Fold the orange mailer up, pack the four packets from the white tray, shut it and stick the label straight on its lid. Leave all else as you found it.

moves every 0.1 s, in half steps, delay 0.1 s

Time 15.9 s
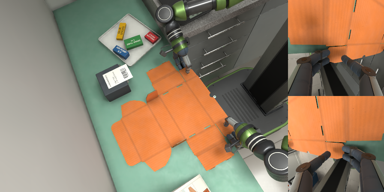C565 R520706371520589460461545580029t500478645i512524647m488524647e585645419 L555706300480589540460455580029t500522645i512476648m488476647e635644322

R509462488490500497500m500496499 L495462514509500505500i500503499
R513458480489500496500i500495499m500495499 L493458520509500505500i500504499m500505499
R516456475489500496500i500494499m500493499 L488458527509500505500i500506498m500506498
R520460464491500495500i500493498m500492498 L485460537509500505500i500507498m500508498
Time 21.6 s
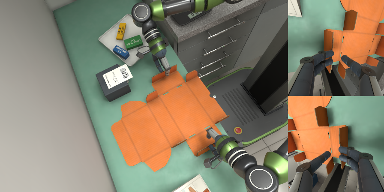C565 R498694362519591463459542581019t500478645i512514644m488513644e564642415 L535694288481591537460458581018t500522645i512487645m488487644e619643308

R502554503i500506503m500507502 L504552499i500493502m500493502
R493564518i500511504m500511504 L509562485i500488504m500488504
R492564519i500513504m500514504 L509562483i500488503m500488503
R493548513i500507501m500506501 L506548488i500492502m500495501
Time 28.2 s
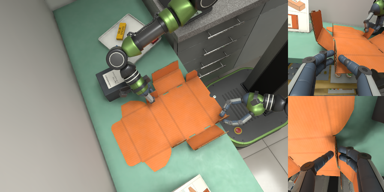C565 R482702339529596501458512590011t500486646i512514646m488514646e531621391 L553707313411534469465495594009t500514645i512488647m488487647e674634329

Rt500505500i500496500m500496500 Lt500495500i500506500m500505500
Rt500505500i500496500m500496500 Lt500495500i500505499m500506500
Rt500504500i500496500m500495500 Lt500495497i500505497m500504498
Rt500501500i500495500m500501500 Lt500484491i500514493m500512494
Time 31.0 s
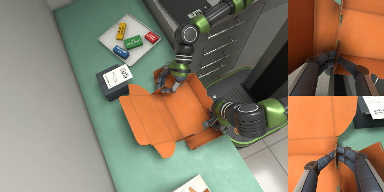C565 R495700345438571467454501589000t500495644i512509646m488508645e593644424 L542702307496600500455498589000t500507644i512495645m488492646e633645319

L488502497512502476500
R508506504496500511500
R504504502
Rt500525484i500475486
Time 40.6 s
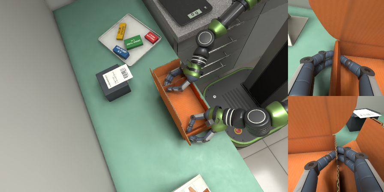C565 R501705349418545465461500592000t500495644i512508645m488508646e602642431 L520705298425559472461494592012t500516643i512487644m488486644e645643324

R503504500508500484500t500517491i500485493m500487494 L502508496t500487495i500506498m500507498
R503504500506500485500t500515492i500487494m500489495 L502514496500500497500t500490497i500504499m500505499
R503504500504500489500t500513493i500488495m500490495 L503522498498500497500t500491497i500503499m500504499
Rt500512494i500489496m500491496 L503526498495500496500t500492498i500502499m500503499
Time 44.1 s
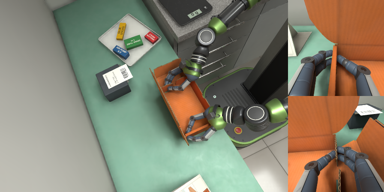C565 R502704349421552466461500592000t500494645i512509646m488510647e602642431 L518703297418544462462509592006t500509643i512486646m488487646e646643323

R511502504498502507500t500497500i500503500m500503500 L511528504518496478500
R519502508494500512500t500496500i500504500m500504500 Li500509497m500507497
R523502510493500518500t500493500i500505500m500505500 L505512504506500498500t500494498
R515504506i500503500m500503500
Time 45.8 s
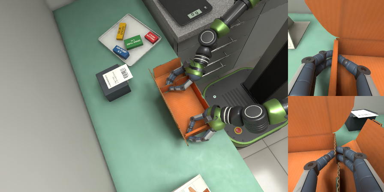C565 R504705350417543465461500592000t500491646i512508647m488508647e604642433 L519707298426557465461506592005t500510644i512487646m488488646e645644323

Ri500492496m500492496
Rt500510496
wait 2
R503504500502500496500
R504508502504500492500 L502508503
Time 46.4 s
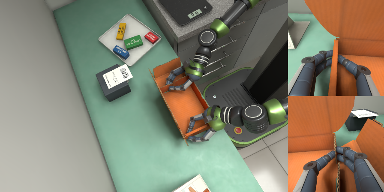C565 R503705350417543465461500592000t500492645i512508646m488508646e603642433 L519707298426557465461506592005t500510644i512487646m488488646e645644323

L501514502
R504508502 L500518500496502505500
L499522498495502506500
L499526498495502509500
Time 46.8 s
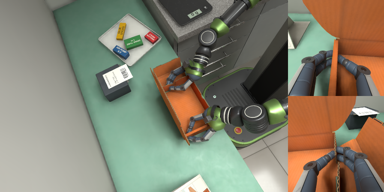C565 R504705350418546466461500592000t500492645i512508646m488508646e603642433 L519707297425557465461506592005t500510644i512487646m488488646e645643323

hold
hold
hold
hold
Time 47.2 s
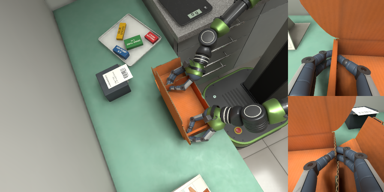C565 R504705350418546466462500592000t500492645i512507646m488508646e603642433 L519707297425555464462509592005t500510644i512487646m488489645e645644323

hold
hold
R500502500t500505498i500496499m500496499
R502500499t500499500i500499500m500499500
R503496500t500498500i500501500m500502500
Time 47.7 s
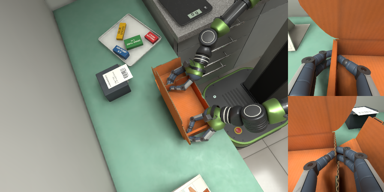C565 R504705350418546466461500592000t500492645i512508646m488508646e604642433 L519707297425555464463510592005t500510644i512487646m488489645e645644323

R504486499t500497500i500503500m500503500
R507450499t500497500i500504500m500504500
R507410499500500497500t500501500i500500499m500500499
R501380502496498488500t500493500i500508500m500508500
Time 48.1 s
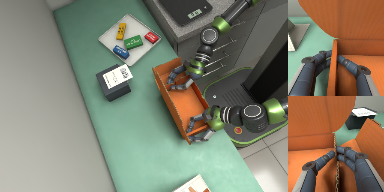C565 R505703351418546466461500592005t500489645i512510646m488510647e605641434 L519707297425555464463510592005t500510644i512487646m488489645e645644323

R492374509493496478500t500496500i500505500m500504500
R481394517492496473500t500488500i500513501m500512501
R475426527492496473500t500484500i500516501m500516500
R463460547491496472500
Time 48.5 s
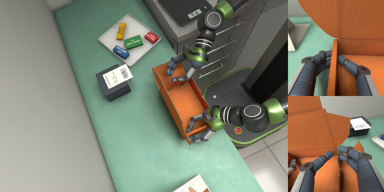C565 R505683352424553462460507591017t500483646i512517646m488516647e611640436 L519707297425555464463510592005t500510644i512487646m488489645e645644322

R450482569490496470500
R437496592489494466500
R433504603487494464500
R438514596489494466500
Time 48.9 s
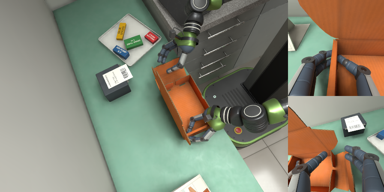C565 R498678362435562457460519590044t500469646i512530647m488530647e609641426 L519707297425555464463510592005t500510644i512487646m488489645e645644322

R448528580490496470500
R460546559491496472500
R468562537492496473500
R478572507492496473500
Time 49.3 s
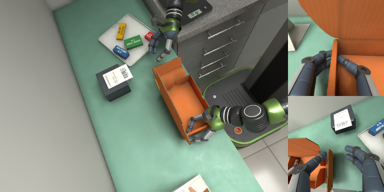C565 R490682377448570451462533586045t500469646i512530647m488531647e597644419 L519707297425555464463510592005t500510644i512487646m488489645e645644323

R487572483493496475500
R493554478
hold
R498512491500500497500
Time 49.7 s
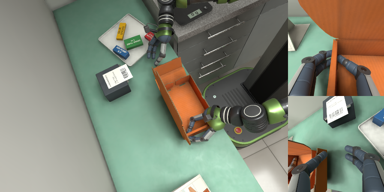C565 R487693377459574446465542584045t500469646i512530647m488531647e588645419 L519707297425555464463510592005t500510644i512487646m488489645e645644323

hold
hold
R498500497
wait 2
R496502495
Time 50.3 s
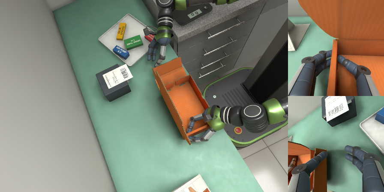C565 R487694376460574446465542584045t500469646i512530647m488531647e587645419 L519707297425555464463510592005t500510644i512487646m488489645e645644323

R495502494
hold
hold
hold
R510496470
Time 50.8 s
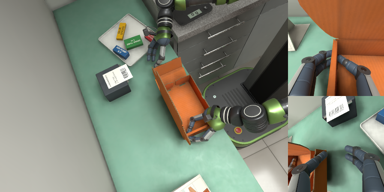C565 R487695376460574446465542584045t500469646i512530647m488531647e587645419 L519707297425555464463510592005t500510644i512487646m488489645e645644323

R522490443
R534482416505502504500
R539478404509502508500
R540484401513502513500
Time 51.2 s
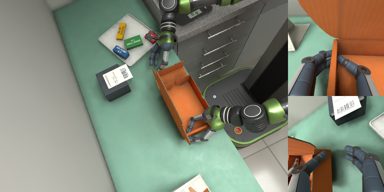C565 R490693367459575448465540585044t500469646i512530647m488531647e590644420 L519707297425555464463510592005t500510644i512487646m488489645e645644323

R539496407515502516500
R534512416516504518500t500499500
R531524428513504517500
R522536443510504520500
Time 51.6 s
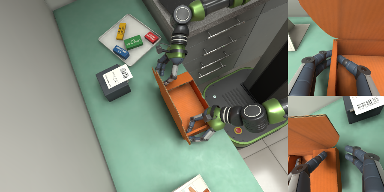C565 R497692352452575455464530589044t500469645i512530647m488531647e596644423 L519707297425555464463510592005t500510644i512487646m488489645e645644322

R518546458512502521500t500502500i500497499m500497500
R511548471514502525500t500505499i500495499
R506544485518502527500t500511497i500491498m500492498
R502538493518502527500t500518495i500486497m500486497
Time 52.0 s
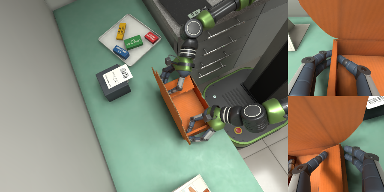C565 R499699346441571461463518591039t500472645i512527646m488528646e597644426 L519707297425555464463510592005t500510644i512487646m488489645e645644322

R500530500517502525500t500511497i500492498m500492498
R500526503514502522500t500507499i500493499m500493499
R498520504513500520500t500505500i500492499m500492499
R498518504508500514500t500505499i500492498m500492498
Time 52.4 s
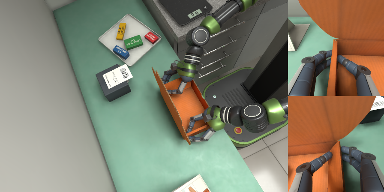C565 R499703346431565468462505592020t500483642i512519645m488520645e598643428 L519707297425555464463510592005t500510644i512487646m488489645e645644322

R498516504505500509500t500507499i500491498m500492499
R496514505499500506500t500508498i500491498m500492499
R496514505497500502500t500509498i500491498m500493499
R495514506496500501500t500511496i500490497m500492497
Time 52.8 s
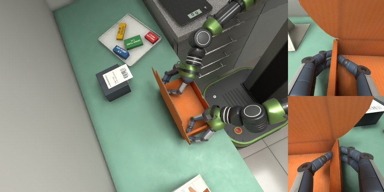C565 R499704347427561470462500592014t500484643i512516645m488516645e598643429 L519707297425555464463510592005t500510644i512487646m488489645e645644322

R494514505493500498500t500513495i500490497m500492497
R495514504492500496500t500514495i500490497m500492498
R496512501492500496500m500492498
R497512500t500515494i500491497
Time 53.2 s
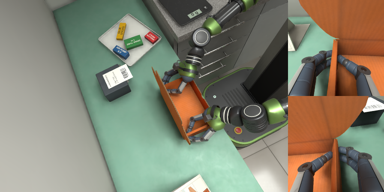C565 R499705348427560467462504592011t500485643i512513644m488514644e599643428 L519707297425555464463510592005t500510644i512487646m488489645e644644322

Ri500490497m500491497
Rt500516493i500490496
Ri500489496m500490496
Rt500517492m500489496
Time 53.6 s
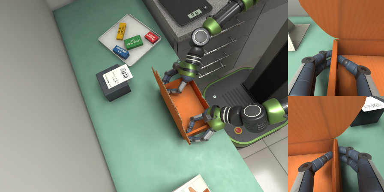C565 R499705348427559466462506592010t500486643i512513644m488514644e599643428 L519707297425555464463510592005t500510644i512487646m488489645e644644322

Ri500488495
Rt500518492m500488496
R497514500502500496500
R497522500t500514494i500491497m500492497
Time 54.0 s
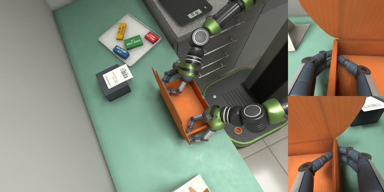C565 R499705348427559466462505592009t500486643i512512644m488513644e599643428 L519707297425555464463510592005t500510644i512487646m488489645e644644322

R499528498506500498500t500511496i500493498m500494498
R499530498508500501500t500509497i500495499m500495499
R499526498510500503500t500506498m500496499
R499520498509500508500t500505499i500495499m500497500
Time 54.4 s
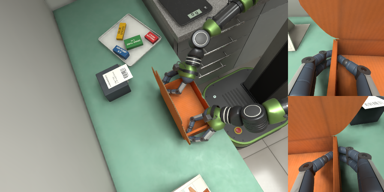C565 R499707348426560468462502592007t500488642i512513645m488513644e598643428 L519707297425555464463510592005t500510644i512487646m488489645e644644322

R500520497507500512500i500494498m500496499
R500518497508500517500t500504499i500495499m500495499
R500518497506500518500
R500518497505498519500t500505499i500495499
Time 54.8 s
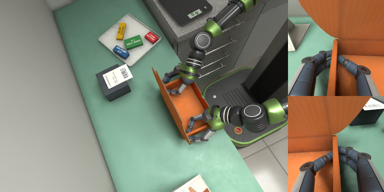C565 R499708348424559472462496593006t500489642i512512645m488512644e598643428 L519707297425555464463510592005t500510644i512487646m488489645e644644322

R502520496502498519500
R502520496
Rt500506498i500494498
Ri500493498m500496499
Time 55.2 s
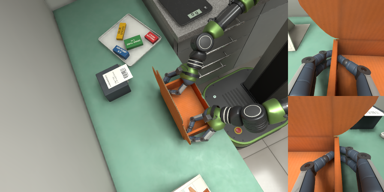C565 R498707348421555473461489591006t500489643i512513646m488511645e598643428 L519707297425555464463510592005t500510644i512487646m488489645e644644322

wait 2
R503514500485506494500 L500512500515500506500
R498506497481506485500 L498504497522500503500
R476502486481504485500 L479500489521498504500
R451498469485498494500t500505498i500495498m500497499 L457496477511498507500t500495498i500505499m500504499
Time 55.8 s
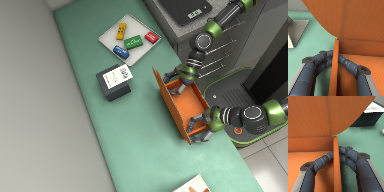C565 R498708348425560473463496593005t500489643i512512646m488511645e598644428 L519707297426559467461503592005t500510644i512488646m488489645e644644323

R429496457492492503500t500501500i500499500m500498500 L440496468502496506500t500498500i500501500m500502500
R423496456495492504500t500499500i500501500m500500499 L437498465501494504500t500501500i500499500m500500499
R446496469497494502500t500497500i500502500m500501499 L455496474t500502500i500498500m500499500
R472494484t500496500i500503500m500502499 Lt500504499i500497499m500498499
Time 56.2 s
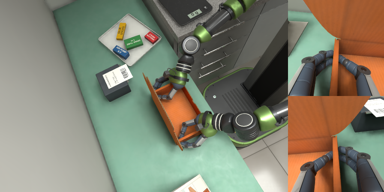C565 R487707341426559468460500592008t500488644i512513646m488513645e590645422 L510707292426559467459500591008t500511644i512486646m488487646e637645321

R495492496t500495500i500504500m500503500 L495492496t500505500i500496500m500497500
R507482502500498500500t500491501i500509500m500510501 L508484504500500500500t500511501i500490500m500489500
R523450510504498489500t500491501i500509500 L521452511506500488500t500510502m500491501
R539418518512500476500t500494501i500505500m500506501 L539422518512500476500t500508501
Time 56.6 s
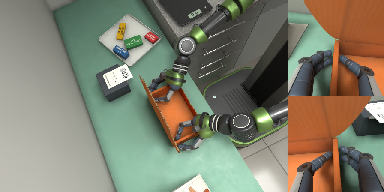C565 R486706340427559466458500591021t500481644i512519646m488519645e587645420 L509706291426559467459500591022t500519645i512480646m488480646e634645320

R542406528514500469500t500495501i500504500m500504501 L549402515514500469500
R535414536516502468500t500494501i500505501m500506501 L556404507514498466500t500502500
R514440550512504473500t500491501i500508501m500509501 L560416486514498466500m500499500
R489462564510504477500t500495500i500504500m500504500 L563426467516498465500t500501500m500498500
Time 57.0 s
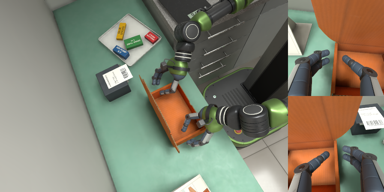C565 R492692345438573471458501591035t500474645i512525647m488525647e592644423 L517691294437572472459499591032t500525645i512476646m488477646e640644322

R466482587510506477500t500490500i500510500m500510500 L570432446516500462500t500501500
R452492605510506477500t500491500i500510500m500509500 L573432434517500459500m500499500
R446500620510506474500 L576432429518500458500
R448506626512508473500i500504500 L576436431518500458500
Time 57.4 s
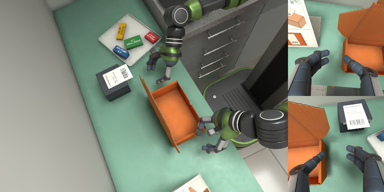C565 R487688359447582477461501592055t500463645i512536647m488535647e590644421 L528680286454586480459499591033t500526645i512476646m488475647e638644322

R449510630511508471500 L556454452512500470500
R451512629511508471500 L532474473
R452514631511508471500 L513490490502500493500
R452512631512508473500
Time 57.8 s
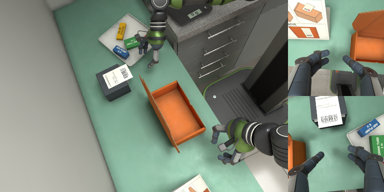C565 R479690380460590484465502594060t500461645i512538647m488538647e581644419 L537673278468594486458500591034t500526645i512476646m488475647e631645318

R450512632512508473500
R450512632512506473500
R449512630512506470500
R454512624512506473500
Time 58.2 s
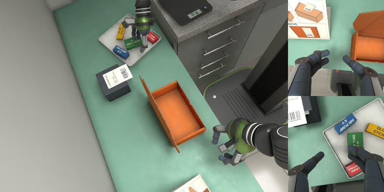C565 R470693402475596491469501595060t500461645i512538647m488538647e567643420 L537673278469594486458500591034t500526645i512476646m488475647e630645318

R469508587508506481500
R485504549
L503500500
R501496502
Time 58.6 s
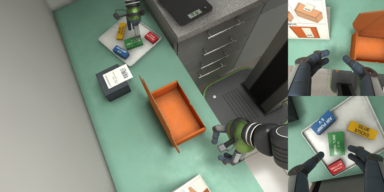C565 R465695416485599495472500596060t500461645i512538647m488538647e555639424 L537673278469594486458500591034t500526645i512476646m488475647e630645318

hold
hold
hold
R503500500
R506500501
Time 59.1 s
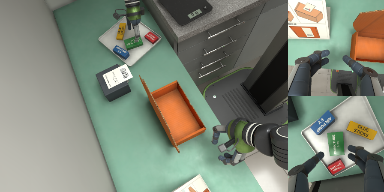C565 R465694416485599495472500596060t500461645i512538647m488538647e554639424 L537673278469594486458500591034t500526645i512476646m488475647e630645318

hold
R504498502
hold
hold
hold
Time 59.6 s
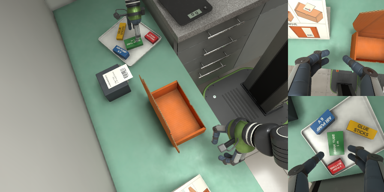C565 R466694417485599495472500596060t500461645i512538647m488538647e555639424 L537673278469594486458500591034t500526645i512476646m488475647e630645318

R495536496t500499500i500501500m500501500
R488570494
R489586493
R492574496m500501500
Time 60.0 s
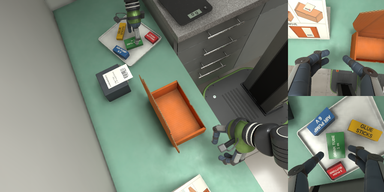C565 R464701416485599495472500596061t500460645i512538647m488538647e553639424 L537673278469594486458500591034t500526645i512476646m488475647e630645318

R499546498
R502522499
hold
Rt500504500i500496500m500496500
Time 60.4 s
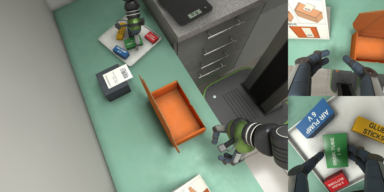C565 R463709416485599496472500596061t500460645i512538647m488539646e551638424 L537673278469594486458500591034t500526645i512476646m488475647e630644318

Rt500505500i500495500m500495500
Rt500505500i500495500
R503502500t500505500i500495500
Rt500501500i500499500m500495500
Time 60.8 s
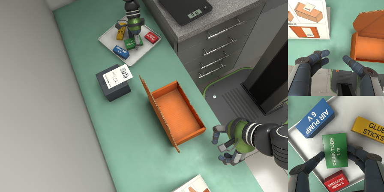C565 R463709416484599496472499596055t500464646i512535647m488538646e551638424 L537673278469594486458500591034t500526645i512476646m488475647e630644318

hold
Rt500503499i500497499m500499500
Rt500507499i500494499m500497500
Rt500511498i500490499m500493500
Rt500511498i500490498m500492499
R504498499t500511498i500488498m500491499
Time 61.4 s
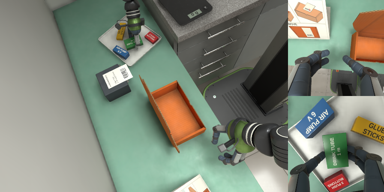C565 R463709416484599496472499596051t500467645i512535647m488536646e551638424 L537673278469594486458500591034t500526645i512476646m488475647e630645318

R504484499
R503464498
R502442499
R503432500
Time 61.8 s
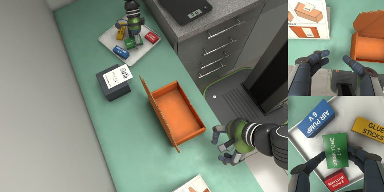C565 R463707416485599496472500596050t500468645i512534647m488535646e552638424 L537673278469594486458500591034t500526645i512476646m488475647e630645318

R503446500
hold
hold
hold
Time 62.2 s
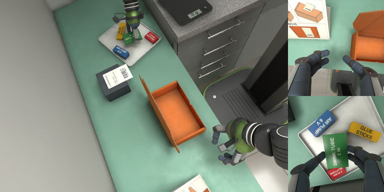C565 R464698416484599495472500596050t500468645i512534647m488535646e553638424 L537673278469594486458500591034t500526645i512476646m488475647e630645318

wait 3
R501496502
hold
hold
R503498500
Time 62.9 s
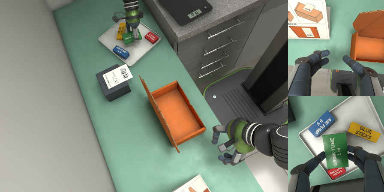C565 R463698416485599495472500596050t500468645i512534647m488535646e553638424 L537673278469594486458500591034t500526645i512476646m488475647e630645318

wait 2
R522490460
R543482421500498500500
R558474389
R564472380500496500500
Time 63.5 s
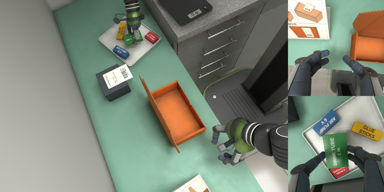C565 R466697411485599495472500596050t500468645i512534647m488535646e556639422 L537673278469594486458500591034t500526645i512476646m488475647e630645318

R565472379500496500500
R565472379
R564472380500496500500
R564474380499496498500
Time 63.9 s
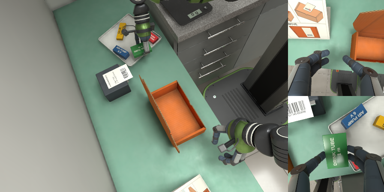C565 R476692391485599496470499595050t500468645i512534647m488535646e565642418 L537673278469594486458500591034t500526645i512476646m488475647e630645318

R564476380497496500500
R563478378497496500500
R561482377498496501500
R560490375500496500500
